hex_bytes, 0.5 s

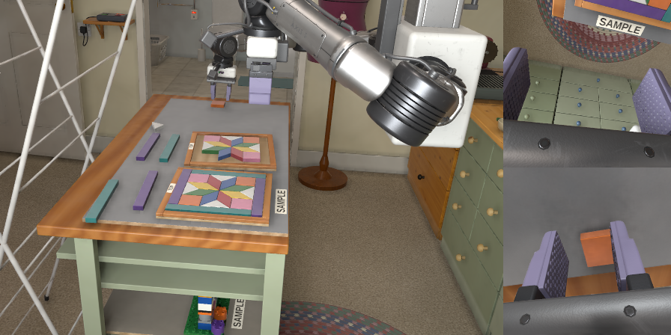R -83 501 1699, -3 100 -1, -100 -3 6, 40. L 27 263 943, 0 100 0, 2 0 100, 94. Base. Camera 1419, 2 41 91, 100 -5 0

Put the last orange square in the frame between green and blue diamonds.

66788C87B8517F4803930800800800800800800000800800800
